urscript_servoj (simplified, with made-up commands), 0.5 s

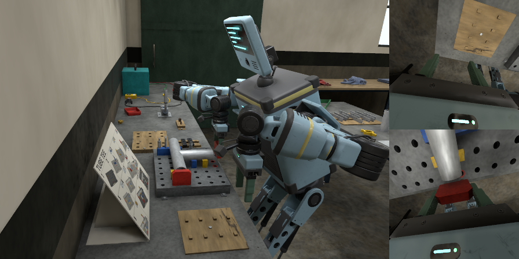R joints 117 21 -87 136 -85 90 121, 273 -54 126, -1 0 -100, -11 -99 0, 76. L joints 150 83 -109 111 -80 104 22, 390 464 215, 0 0 -100, -11 -99 0, 69. Torso joints 434. Base. Camera 742 1140 649, -27 -91 -33, -96 27 4
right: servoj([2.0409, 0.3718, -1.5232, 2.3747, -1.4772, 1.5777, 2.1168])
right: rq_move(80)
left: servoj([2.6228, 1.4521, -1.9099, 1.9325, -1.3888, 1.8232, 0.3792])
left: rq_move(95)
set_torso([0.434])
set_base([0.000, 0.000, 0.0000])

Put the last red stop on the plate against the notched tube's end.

right: servoj([2.0009, 0.3719, -1.5699, 2.3786, -1.5479, 1.5618, 2.1188])
right: rq_move(103)
left: servoj([2.6215, 1.4538, -1.9089, 1.9304, -1.3941, 1.8256, 0.3752])
set_base([0.000, 0.000, 0.0001])
